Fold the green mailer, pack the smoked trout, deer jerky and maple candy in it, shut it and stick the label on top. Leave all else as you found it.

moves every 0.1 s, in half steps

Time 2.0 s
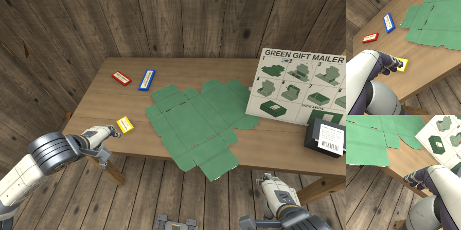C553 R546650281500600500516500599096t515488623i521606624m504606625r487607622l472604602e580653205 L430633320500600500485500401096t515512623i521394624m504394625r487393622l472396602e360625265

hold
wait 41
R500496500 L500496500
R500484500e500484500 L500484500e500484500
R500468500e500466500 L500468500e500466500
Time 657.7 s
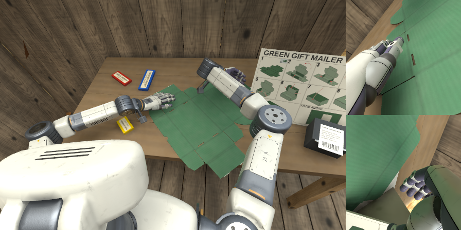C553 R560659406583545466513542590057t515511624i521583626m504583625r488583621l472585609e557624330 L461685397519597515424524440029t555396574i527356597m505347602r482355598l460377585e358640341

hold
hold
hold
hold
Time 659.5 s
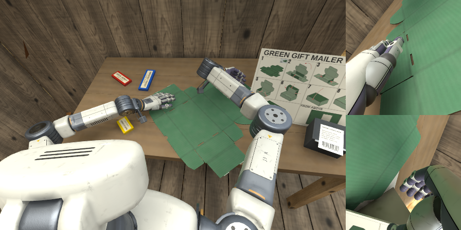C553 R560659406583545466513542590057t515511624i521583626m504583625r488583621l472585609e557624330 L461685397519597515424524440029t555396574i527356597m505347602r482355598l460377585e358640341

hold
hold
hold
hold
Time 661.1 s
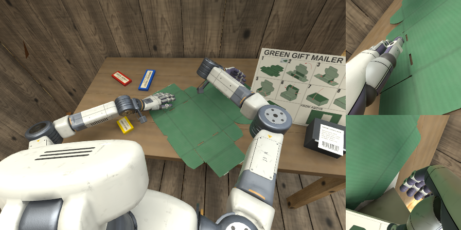C553 R560659406583545466513542590057t515511624i521583626m504583625r488583621l472585609e557624330 L461685397519597515424524440029t555396574i527356597m505347602r482355598l460377585e358640341

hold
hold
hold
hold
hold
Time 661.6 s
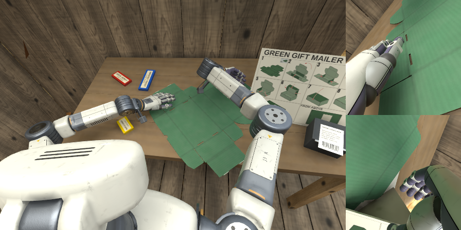C553 R560659406583545466513542590057t515511624i521583626m504583625r488583621l472585609e557624330 L461685397519597515424524440029t555396574i527356597m505347602r482355598l460377585e358640341

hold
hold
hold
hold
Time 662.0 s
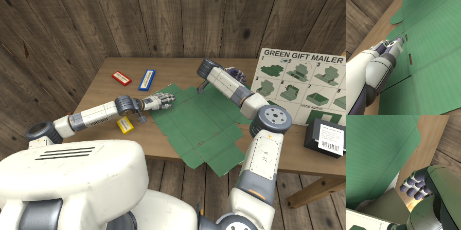C553 R560659406583545466513542590057t515511624i521583626m504583625r488583621l472585609e557624330 L461685397519597515424524440029t555396574i527356597m505347602r482355598l460377585e358640341

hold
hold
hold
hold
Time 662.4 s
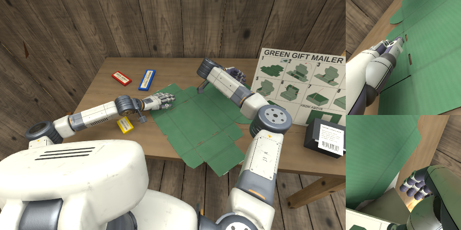C553 R560659406583545466513542590057t515511624i521583626m504583625r488583621l472585609e557624330 L461685397519597515424524440029t555396574i527356597m505347602r482355598l460377585e358640341

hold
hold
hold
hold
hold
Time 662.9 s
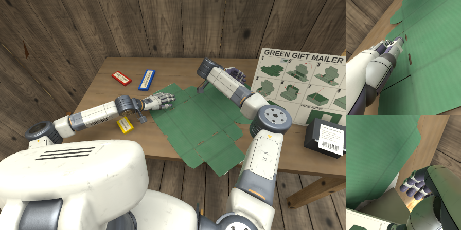C553 R560659406583545466513542590057t515511624i521583626m504583625r488583621l472585609e557624330 L461685397519597515424524440029t555396574i527356597m505347602r482355598l460377585e358640341

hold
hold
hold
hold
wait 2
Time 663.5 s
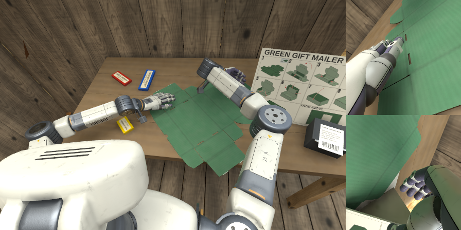C553 R560659406583545466513542590057t515511624i521583626m504583625r488583621l472585609e557624330 L461685397519597515424524440029t555396574i527356597m505347602r482355598l460377585e358640341

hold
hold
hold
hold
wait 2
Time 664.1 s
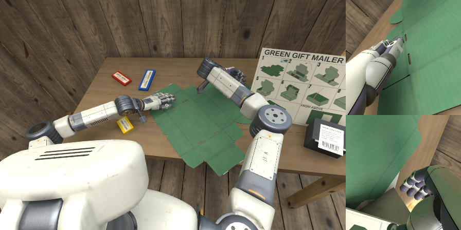C553 R560659406583545466513542590057t515511624i521583626m504583625r488583621l472585609e557624330 L461685397519597515424524440029t555396574i527356597m505347602r482355598l460377585e358640341

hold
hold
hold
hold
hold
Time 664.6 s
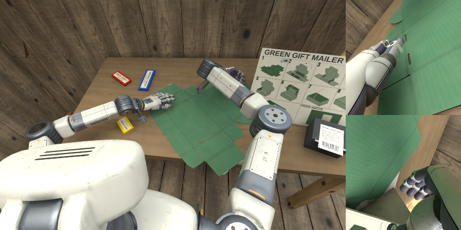C553 R560659406583545466513542590057t515511624i521583626m504583625r488583621l472585609e557624330 L461685397519597515424524440029t555396574i527356597m505347602r482355598l460377585e358640341

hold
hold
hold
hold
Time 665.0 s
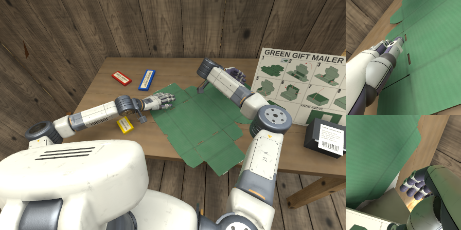C553 R560659406583545466513542590057t515511624i521583626m504583625r488583621l472585609e557624330 L461685397519597515424524440029t555396574i527356597m505347602r482355598l460377585e358640341

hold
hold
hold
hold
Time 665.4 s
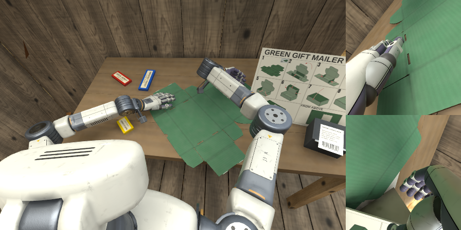C553 R560659406583545466513542590057t515511624i521583626m504583625r488583621l472585609e557624330 L461685397519597515424524440029t555396574i527356597m505347602r482355598l460377585e358640341

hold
L502512527500512500500
L503524552500522500500
L502534546500516500500e524494518
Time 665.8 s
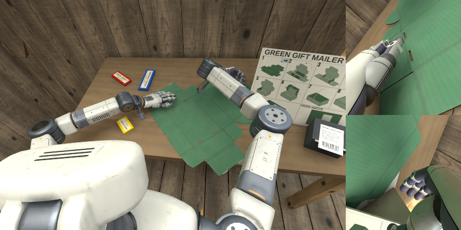C553 R560659406583545466513542590057t515511624i521583626m504583625r488583621l472585609e557624330 L461688403520597513418524447029t555396574i527356597m505347602r482355598l460377585e360639343

L501542522500506500500e515508507
L500546504500502500500e509516501
L498542499e507516500
L499532490499498502500m500501502
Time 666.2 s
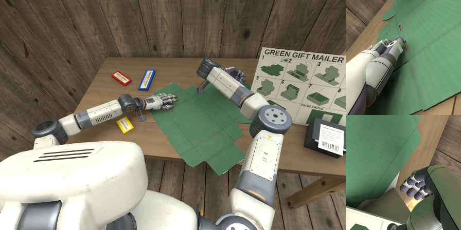C553 R560659406583545466513542590057t515511624i521583626m504583625r488583621l472585609e557624330 L461694405522597514418526449032t555396574i527355595m504344598r482354596l460377585e362641344

L497524482498494503500i499502503m500503505
L496518472495490504500i500503504m500505507
L496516465494486506500m501506508
L497516467494488506500i501505506m501507508r501504505
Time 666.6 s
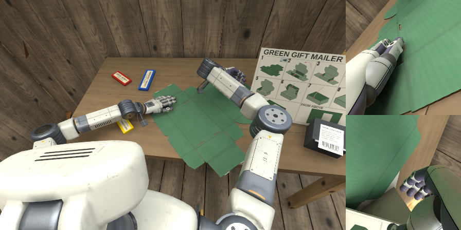C553 R560659406583545466513542590057t515511624i521583626m504583625r488583621l472585609e557624330 L461695400522596516423527443033t555396574i526353593m504342596r481352593l460377585e360644341

L497512475496490507500i501506507m501508509r502505506
L496492483m501508509r502505506
L496470491i501506507r501506507
L498452496m501507508
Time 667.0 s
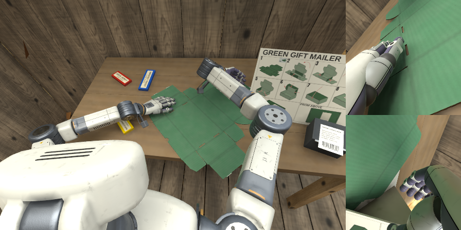C553 R560659406583545466513542590057t515511624i521583626m504583625r488583621l472585609e557624330 L461691397520597516424525440027t555396574i527359600m505349604r483358600l460377585e358644340

L498444499i500501501m500503503r500500499
L500460500i500498497m500498498r499497497
Li500497497m500496496
hold
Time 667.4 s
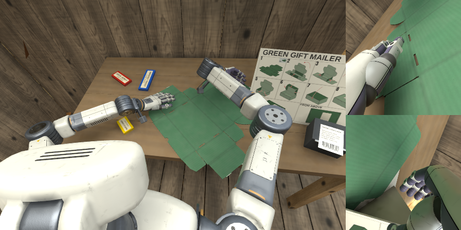C553 R560659406583545466513542590057t515511624i521583626m504583625r488583621l472585609e557624330 L461685397519597515424524440029t555396574i527357597m505347603r482355598l460377585e358640341

L500500500
hold
hold
hold
hold
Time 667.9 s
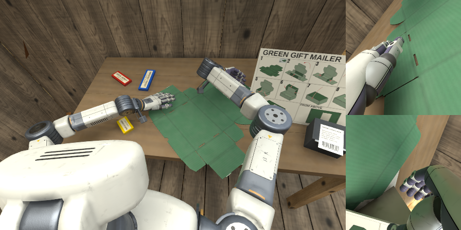C553 R560659406583545466513542590057t515511624i521583626m504583625r488583621l472585609e557624330 L461685397519597515424524440029t555396574i527357597m505347602r482355598l460377585e358640341

hold
hold
hold
hold
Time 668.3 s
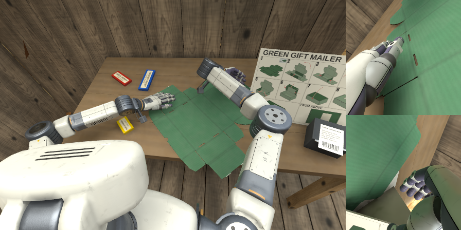C553 R560659406583545466513542590057t515511624i521583626m504583625r488583621l472585609e557624330 L461685397519597515424524440029t555396574i527357597m505347602r482355598l460377585e358640341

hold
hold
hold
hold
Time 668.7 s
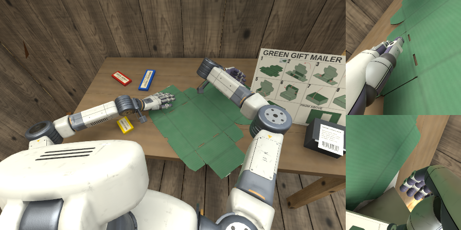C553 R560659406583545466513542590057t515511624i521583626m504583625r488583621l472585609e557624330 L461685397519597515424524440029t555396574i527357597m505347602r482355598l460377585e358640341

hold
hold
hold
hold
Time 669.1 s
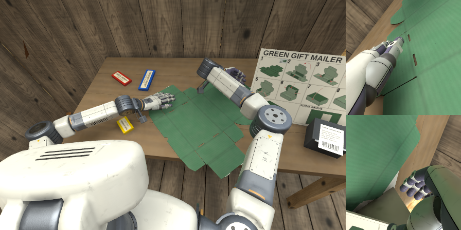C553 R560659406583545466513542590057t515511624i521583626m504583625r488583621l472585609e557624330 L461685397519597515424524440029t555396574i527357597m505347602r482355598l460377585e358640341

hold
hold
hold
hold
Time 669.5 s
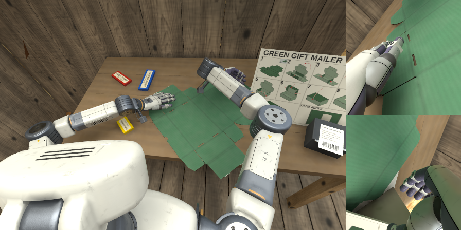C553 R560659406583545466513542590057t515511624i521583626m504583625r488583621l472585609e557624330 L461685397519597515424524440029t555396574i527357597m505347602r482355598l460377585e358640341

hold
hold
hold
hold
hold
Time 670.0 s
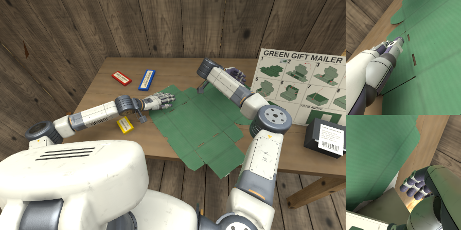C553 R560659406583545466513542590057t515511624i521583626m504583625r488583621l472585609e557624330 L461685397519597515424524440029t555396574i527357597m505347602r482355598l460377585e358640341

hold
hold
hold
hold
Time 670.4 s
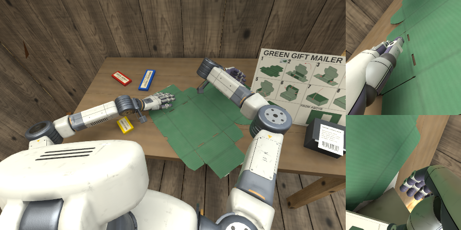C553 R560659406583545466513542590057t515511624i521583626m504583625r488583621l472585609e557624330 L461685397519597515424524440029t555396574i527357597m505347602r482355598l460377585e358640341

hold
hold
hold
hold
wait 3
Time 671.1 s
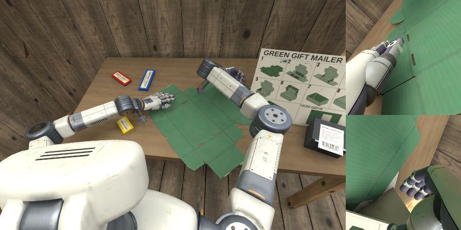C553 R560659406583545466513542590057t515511624i521583626m504583625r488583621l472585609e557624330 L461685397519597515424524440029t555396574i527357597m505347602r482355598l460377585e358640341

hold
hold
R470492484502500504500 L497500479500506500500
R443486467505498510500 L493498455500510500500
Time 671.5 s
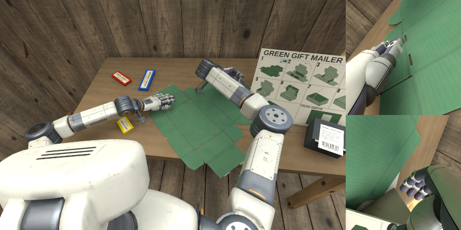C553 R556658404582547467512542590057t515511624i521583626m504583625r488583621l472585609e557624330 L460685394519597515422524442029t555396574i527357597m505347602r482355598l460377585e357640341

R450492452511494521500 L490498444500512500500e471490482
R476504445512490529500 L491496447498512499500
R496512443514490535500 L497498467
R499516445515490536500e575514436 L500500488
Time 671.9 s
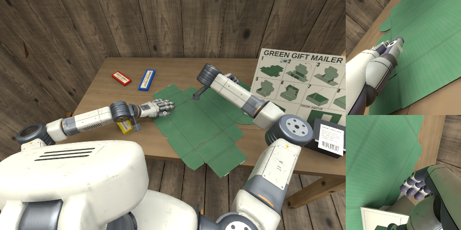C553 R551659393572565478498534594057t515511624i521583626m504583625r488583621l472585609e568626322 L459684385520597513419524447029t555396574i527357597m505347602r482355598l460377585e352639337

R499514445515490536500e571518431 L498502499500500500500
R497514444514488535500e567520426
R500514443514488535500
R500516443514490535500
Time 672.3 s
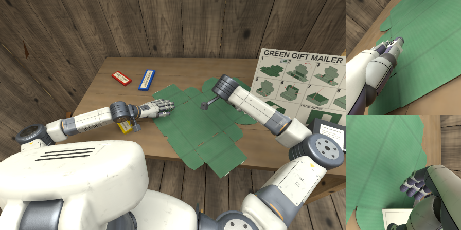C553 R550663382555583492483521596057t515511624i521583626m504583625r488583621l472585609e583630307 L459684385521597513419524447029t555396574i527357597m505347602r482355598l460377585e352639337

R501516446514490535500
R498516447514488535500
R499516445515488536500
R500516443517490534500
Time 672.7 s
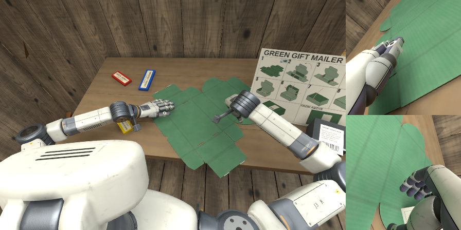C553 R548666373536593504472507596057t515511624i521583626m504583625r488583621l472585609e593633288 L459685385521597513419524447029t555396574i527357597m505347602r482355598l460377585e352639337

R502516444515490533500
R501516446514488535500
R501518446514488535500
R499518445514488535500
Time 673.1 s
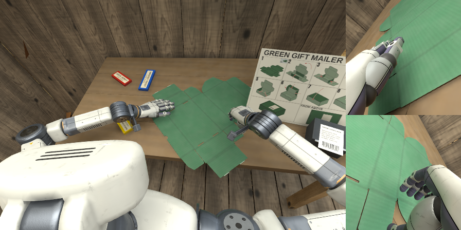C553 R547670360509598517464487593057t515511624i521583626m504583625r488583621l472585609e600629265 L459685385520597513419524447029t555396574i527357597m505347602r482355598l460377585e352639337

R499518445515488536500
R499516450515488533500
R500510469511494521500
R499504490504498509500
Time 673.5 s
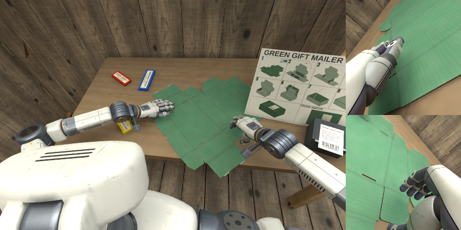C553 R547673352490596526463472589057t515511624i521583626m504583625r488583621l472585609e600620248 L459684385520597513419524447029t555396574i527357597m505347602r482355598l460377585e352639337

hold
L502500501
hold
Rt501501500i500501500
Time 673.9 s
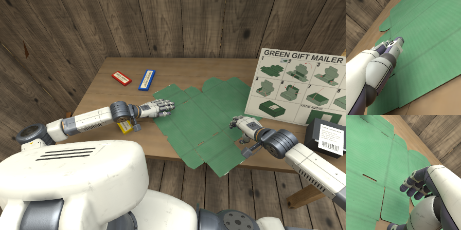C553 R546673352489596525463472589057t515511624i521583626m504583625r488583621l472585609e600620248 L459684385520597513419524447029t555396574i527357597m505347602r482355598l460377585e352639337

Rt520508501i501514498m500507501r500502500
Rt546533492i502531493m500525502r499515500l498505499
Rt552556475i505548480m500548493r498534496l495513495
Rt530570459i505544473m501558477r496548484l490528485
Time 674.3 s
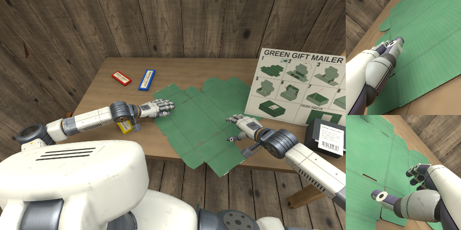C553 R546673352489596525463472589058t562541617i523616618m504611626r487601622l470591608e600620248 L459684385520597513419524447029t555396574i527357597m505347602r482355598l460377585e352639337

Rt492564457i503524482m501536482r496542478l491527482
Rt482538474i501510490m501515489r498520487l493521483
Rt487515490i501504496m500508493r499510491l497510489
Rt494504498r499505495l499505494
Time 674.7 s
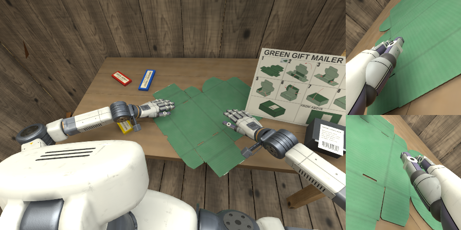C553 R546673352489596525463472589030t558602575i527643597m504652604r483642601l460621586e600620248 L459684385520597513419524447029t555396574i527357597m505347602r482355598l460377585e352639337

Ri500501499
Rt498501499
hold
hold
hold
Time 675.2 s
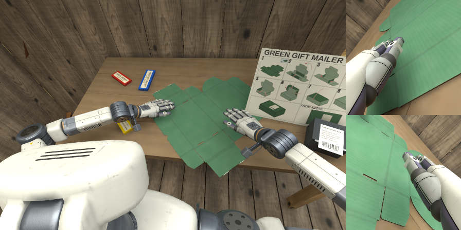C553 R546673352489596525463472589030t555604574i527643597m504653603r482645598l460623585e600620248 L459684385520597513419524447029t555396574i527357597m505347602r482355598l460377585e352639337

hold
hold
hold
hold
R501532503 L500520507500502500500
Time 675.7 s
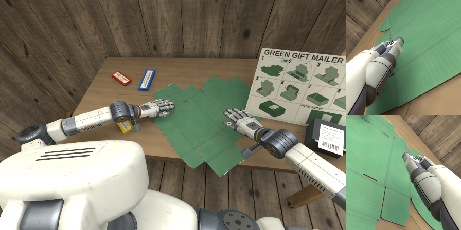C553 R546673352489596525463472589030t555604574i527643597m504653603r482645598l460623585e600620248 L459684385520597513419524447029t555396574i527357597m505347602r482355598l460377585e352639337

R500566504500502500500 L500540514
R500580504 L501548513500502500500
R500574504 L501542506
R500564500 L500542500
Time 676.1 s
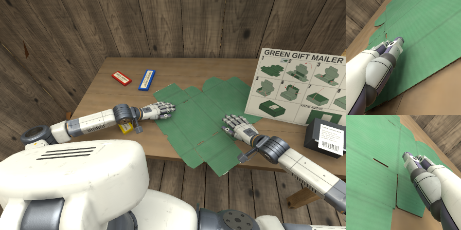C553 R546687353489596525463473589030t555604574i527643597m504653603r482645598l460623585e600624251 L459693388521597513418525448030t555396574i527357597m505346601r482355598l460377585e354643337

R500554500 L500540500i500499499r500499499
R500550500 L498532499i500501501m500502502r500501501
R501546503m500498501 L498526499m500505506
R505538503m501497503r500499500 L502520497494498506500m500504506r501504504
